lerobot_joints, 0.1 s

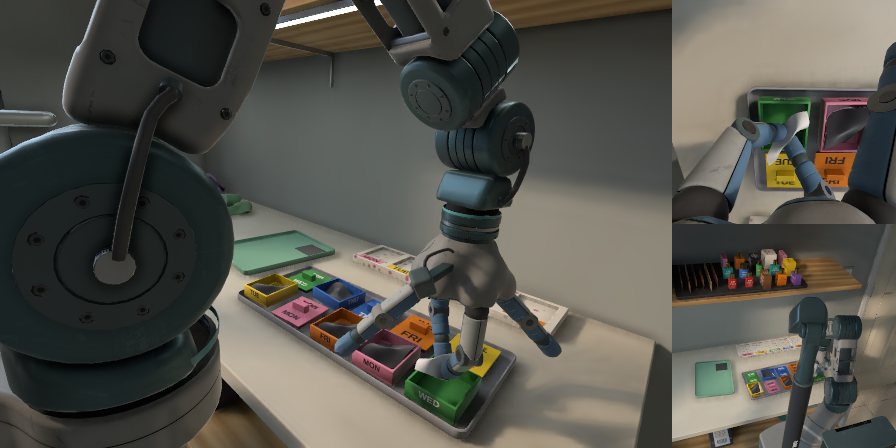R joints 60 -46 15 123 0 42 -62, 455 -219 831, 0 0 -100, 67 75 0, 1, tips 0 -9 157, 127 0 136, 0 10 157, -127 0 136. Torso joints 527. Base. Camera 94 -367 1102, 69 66 -28, 70 -71 5
{"j1.pos": 59.5, "j2.pos": -46.0, "j3.pos": 15.1, "j4.pos": 123.1, "j5.pos": 0.2, "j6.pos": 41.8, "j7.pos": -61.9, "grip.pos": 0, "thumb_x.pos": 0.0, "thumb_y.pos": -9.3, "thumb_z.pos": 157.0, "index_x.pos": 126.5, "index_y.pos": 0.0, "index_z.pos": 135.5, "middle_x.pos": 0.0, "middle_y.pos": 10.4, "middle_z.pos": 157.1, "ring_x.pos": -126.5, "ring_y.pos": 0.0, "ring_z.pos": 135.6, "t1.pos": 526.8, "forward.pos": 0.0, "left.pos": 0.0, "turn_left.pos": 0.0}

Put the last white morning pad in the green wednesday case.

{"j1.pos": 59.6, "j2.pos": -45.9, "j3.pos": 17.6, "j4.pos": 124.3, "j5.pos": 0.2, "j6.pos": 38.0, "j7.pos": -61.9, "grip.pos": 0, "thumb_x.pos": 0.0, "thumb_y.pos": -8.1, "thumb_z.pos": 156.4, "index_x.pos": 126.3, "index_y.pos": 0.0, "index_z.pos": 134.8, "middle_x.pos": 0.0, "middle_y.pos": 7.8, "middle_z.pos": 155.9, "ring_x.pos": -126.6, "ring_y.pos": 0.0, "ring_z.pos": 135.5, "t1.pos": 526.8, "forward.pos": 0.0, "left.pos": 0.0, "turn_left.pos": 0.0}
